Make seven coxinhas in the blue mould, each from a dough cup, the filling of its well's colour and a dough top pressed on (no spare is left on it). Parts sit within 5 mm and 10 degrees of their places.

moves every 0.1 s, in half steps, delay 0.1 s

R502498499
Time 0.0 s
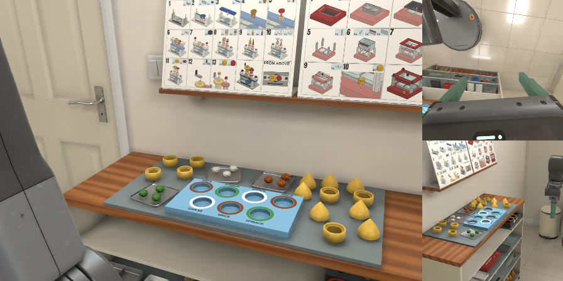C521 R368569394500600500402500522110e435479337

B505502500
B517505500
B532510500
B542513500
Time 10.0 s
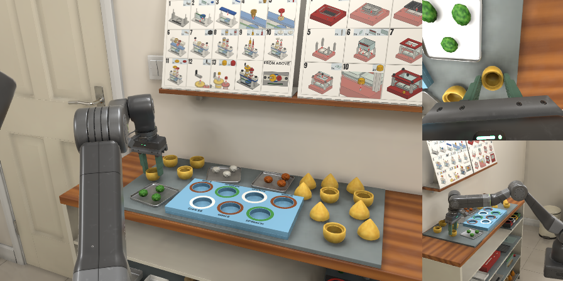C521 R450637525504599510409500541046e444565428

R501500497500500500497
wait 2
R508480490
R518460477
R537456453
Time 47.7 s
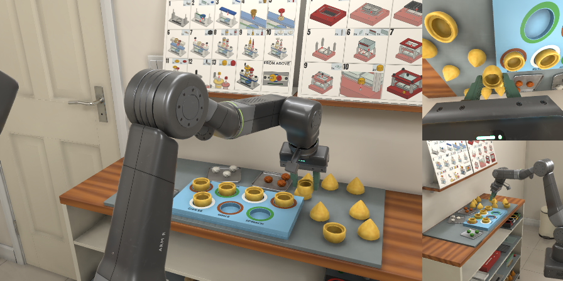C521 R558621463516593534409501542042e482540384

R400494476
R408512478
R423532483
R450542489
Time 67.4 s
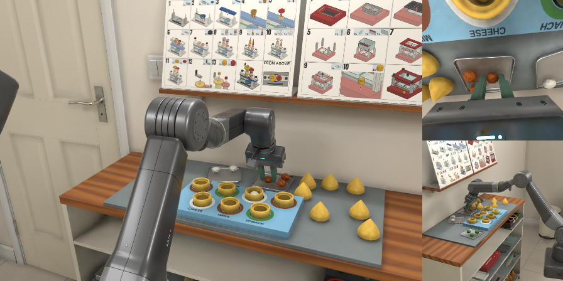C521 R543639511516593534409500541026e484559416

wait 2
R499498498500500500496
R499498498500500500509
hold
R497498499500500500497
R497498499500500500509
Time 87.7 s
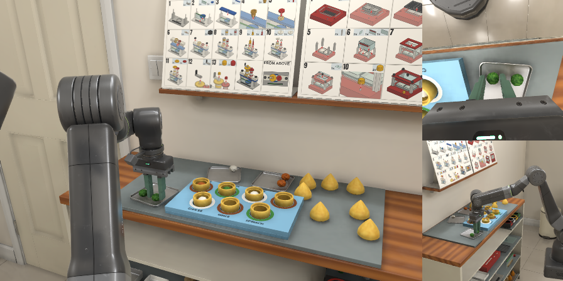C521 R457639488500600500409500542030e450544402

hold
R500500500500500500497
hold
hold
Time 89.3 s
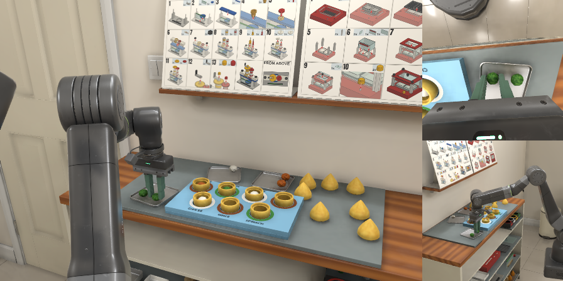C521 R458638487500600500409500542025e450544402

R559450474
R580466466
R590484462500498500500
R593494460
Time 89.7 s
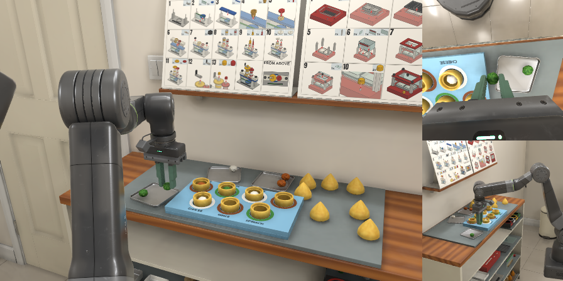C521 R467628484500600500409500542025e454541395

R593494460
R593496460
R591496461
R591496461
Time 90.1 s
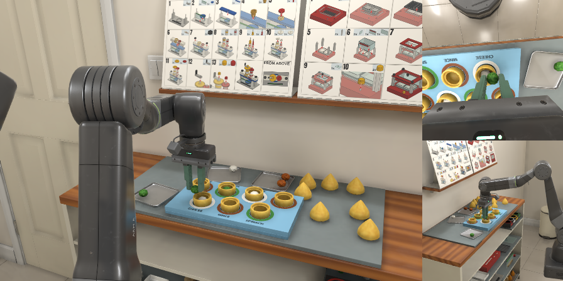C521 R490627474500600500409500541025e461539391

R593496460
R593496460
R590496459
R587498461
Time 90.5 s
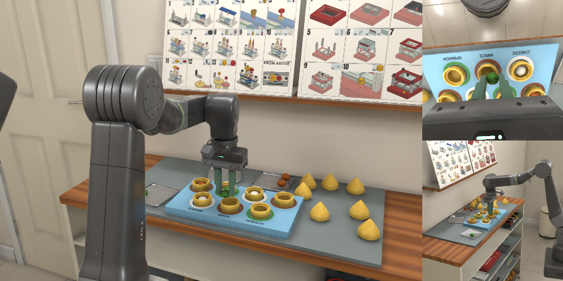C521 R510626466500600500409500541025e468538388

R582502465
R563508472
R542510480
R520506490
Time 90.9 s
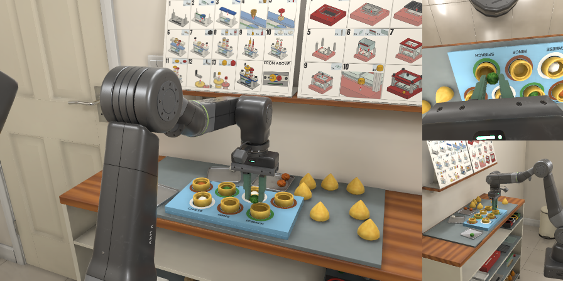C521 R528627458499600500409500541025e475539388

hold
hold
hold
hold
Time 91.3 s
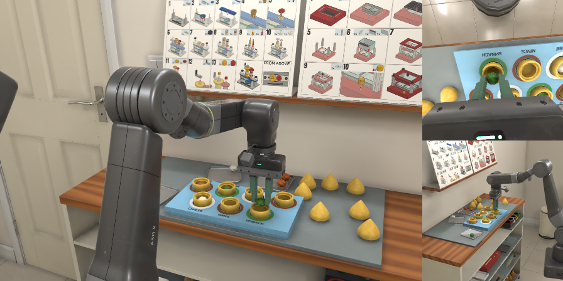C521 R530628457500600500409500541025e476540388

hold
R497498499
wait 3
R498510497
R495520496501500502509
R495514496
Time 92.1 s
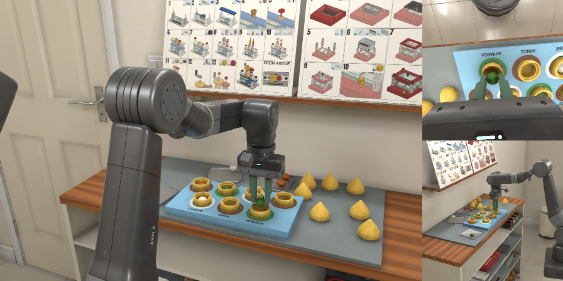C521 R530629457500600500409500541025e476540388

hold
hold
hold
hold
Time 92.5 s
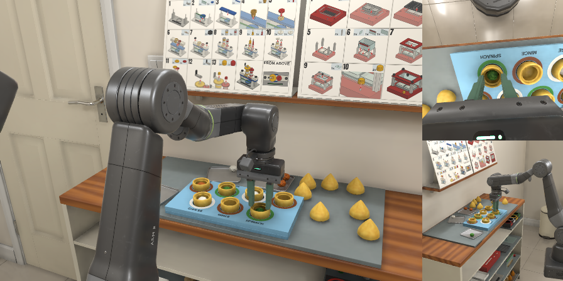C521 R530631457499600500409499541034e476540389

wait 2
R505492511504506495500
R511486529510512489500
R516486547515518486500
R521490563518522484500
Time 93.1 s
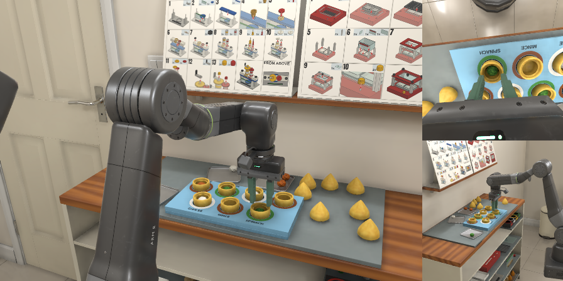C521 R531629460503600503411501545034e476540389

R526492574519526481500
R529494579519526481500
R530496581520524480500
R530496581520524480500
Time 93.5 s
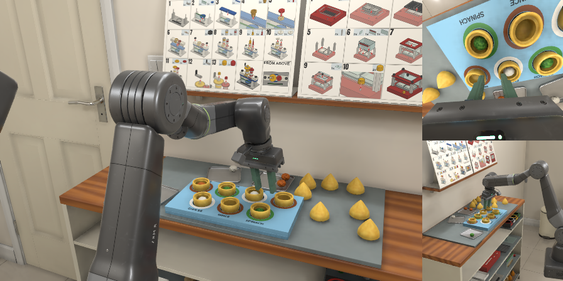C521 R537628476518597514421505561034e476543395

R527496580520526480500
R529498579520526480500
R532500579520524480500
R532502577520524480500
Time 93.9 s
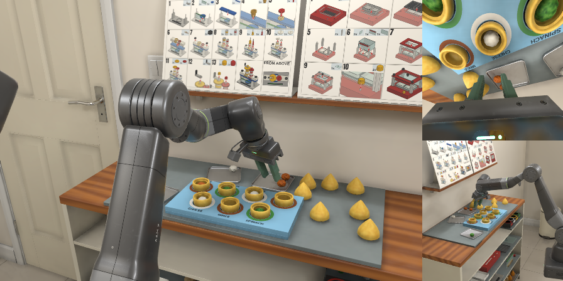C521 R543628493535591523435506576034e477548405

R532508570520526480500
R531514561520524483500
R529518541516518485500
R523518521511514488500
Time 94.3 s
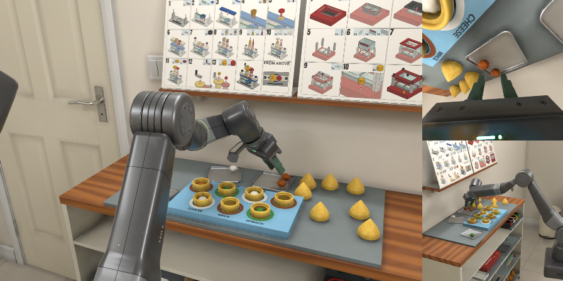C521 R550630509552581527451502587034e478557416

R513510509507508493500
hold
hold
hold
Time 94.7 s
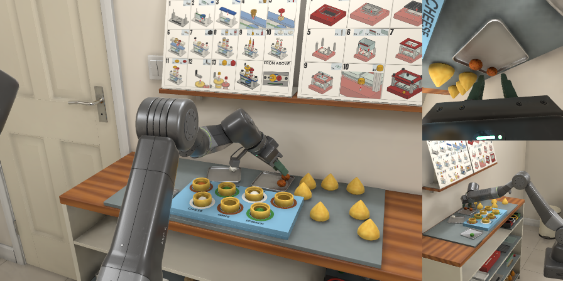C521 R554633513558576528457500590034e479560419

hold
hold
R508510502
R517522504498500501497
R520528506
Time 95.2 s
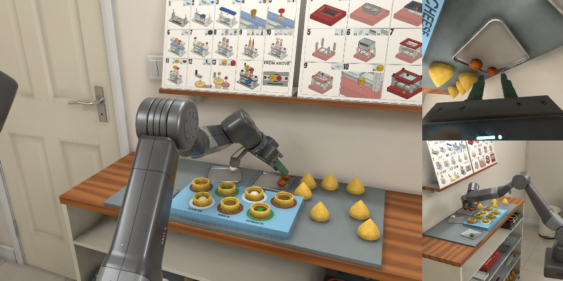C521 R554633513558576528457500590034e480560419

R516522506
R509512504
hold
hold
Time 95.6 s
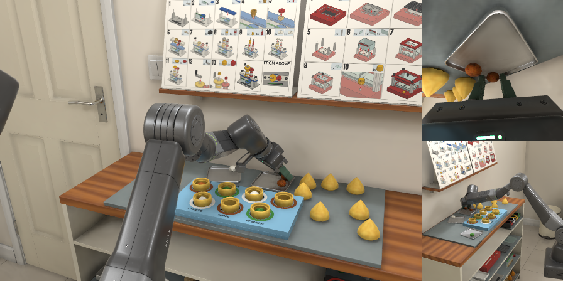C521 R558638514558577527457500590031e482564422

R497498499500500500497
R497498499500500500496
hold
R499498498500500500497
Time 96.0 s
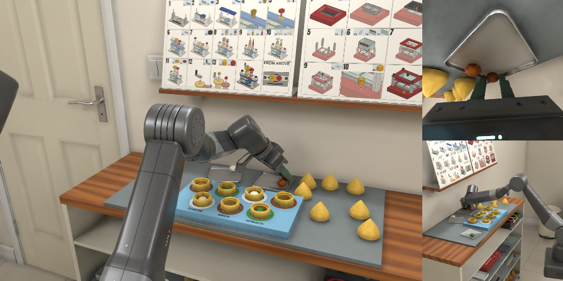C521 R558638514558577527457500590027e482564422

hold
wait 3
R497480492500494500500
R494462480500486500500
R490454454502480499500
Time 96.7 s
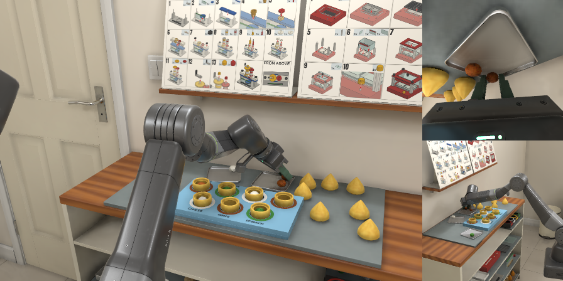C521 R558637514557577528456501590025e482563421

R486460433502476499500
R481468417500474500500
R479476411500472500500
R479482407500472500500
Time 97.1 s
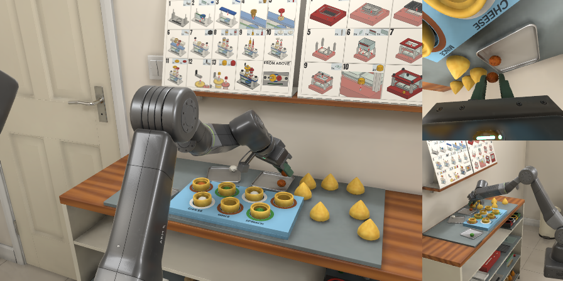C521 R555629501552576538441500580025e479550406

R479484407500472500500
R479486411500472500500
R480490420498474501500
R484500437498480501500
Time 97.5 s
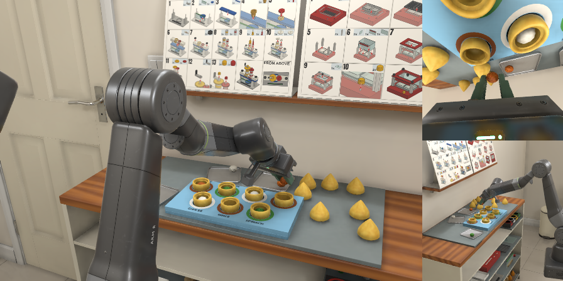C521 R551626481543576549425500566025e475539388

R489506457500484500500
R493506478
R497500492
hold
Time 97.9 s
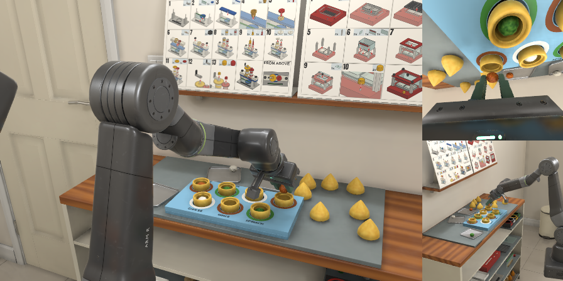C521 R548626471537576554418500557025e473536380

hold
hold
R499512498498500501500
R499522498498500501509
R499516498
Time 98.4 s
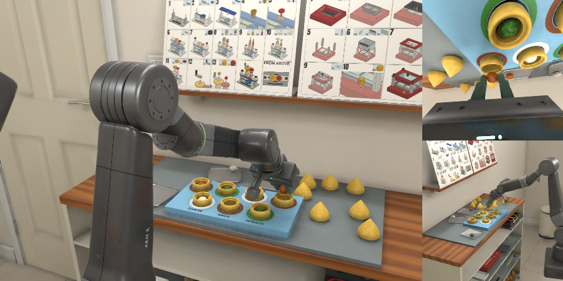C521 R548626471537576553418500557025e473536380

hold
hold
hold
hold
R499492510499508503500
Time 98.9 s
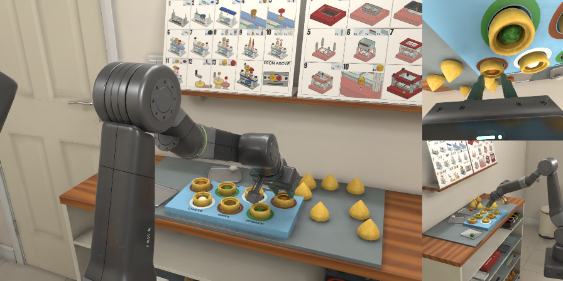C521 R548629471536577553418500557034e474537381

R500488522498516504500
R498492537498526504500
R496496550496534505500
R497500559496536505500
